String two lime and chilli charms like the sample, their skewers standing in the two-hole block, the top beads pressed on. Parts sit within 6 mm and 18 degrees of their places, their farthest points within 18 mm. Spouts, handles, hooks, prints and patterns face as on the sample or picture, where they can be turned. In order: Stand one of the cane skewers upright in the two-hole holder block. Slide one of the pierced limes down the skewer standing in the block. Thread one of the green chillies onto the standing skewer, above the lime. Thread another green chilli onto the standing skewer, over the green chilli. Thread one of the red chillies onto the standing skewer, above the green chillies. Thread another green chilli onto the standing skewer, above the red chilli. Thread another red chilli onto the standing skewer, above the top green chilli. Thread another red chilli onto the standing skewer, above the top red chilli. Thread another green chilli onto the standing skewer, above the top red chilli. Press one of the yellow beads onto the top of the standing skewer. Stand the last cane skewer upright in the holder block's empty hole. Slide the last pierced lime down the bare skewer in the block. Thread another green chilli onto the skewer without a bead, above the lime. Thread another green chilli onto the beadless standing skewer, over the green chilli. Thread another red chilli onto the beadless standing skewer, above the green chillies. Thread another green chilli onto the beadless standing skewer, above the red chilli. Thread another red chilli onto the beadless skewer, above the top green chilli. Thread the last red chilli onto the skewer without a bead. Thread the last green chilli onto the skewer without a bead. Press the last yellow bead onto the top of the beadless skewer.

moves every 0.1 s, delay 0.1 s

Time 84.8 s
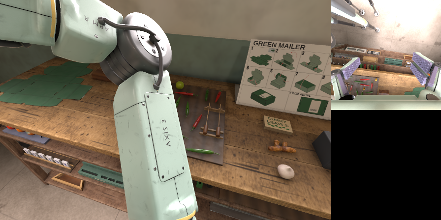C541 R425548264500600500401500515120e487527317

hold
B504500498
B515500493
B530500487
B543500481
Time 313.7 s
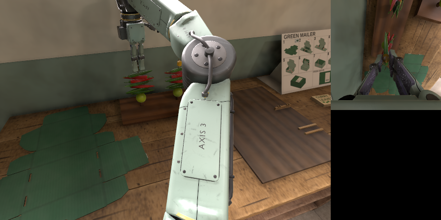C541 R473567393500600499548499412016e519537323

hold
R500502500
R500504500
R500504500
R500501500500500500510
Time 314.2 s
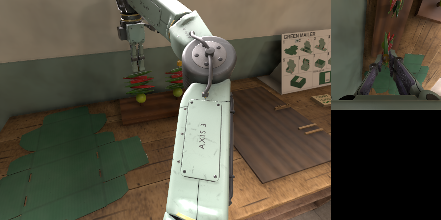C541 R473568393500600499547499412016e520537323

hold
hold
hold
R500499499
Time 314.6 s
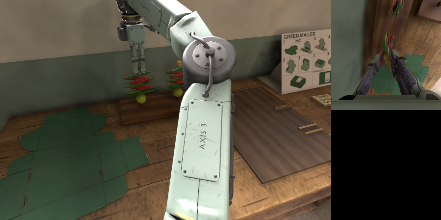C541 R473568393500600499547500412026e520537323

R499495499
R495490498
R483490491
R472491483
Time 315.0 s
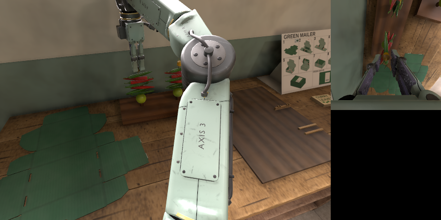C541 R471565392500600499547499412026e517536322

R470490470
R475490459
R490491450e527492488
R503492445e537499488
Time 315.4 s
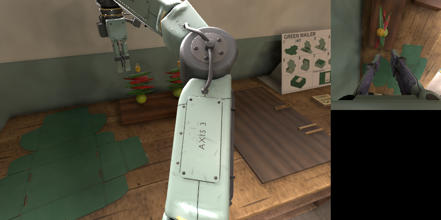C541 R460561380500600500548500412026e519532320

R509493451e534499487
R508494458e526496487
R505496471
R503498483
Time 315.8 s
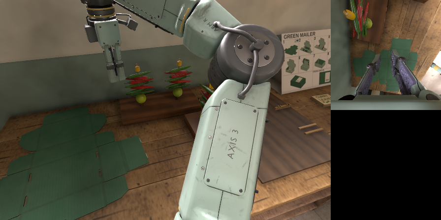C541 R462558359500600501548500412026e533530314

R502499493
R501500498
hold
R500500500500500500500
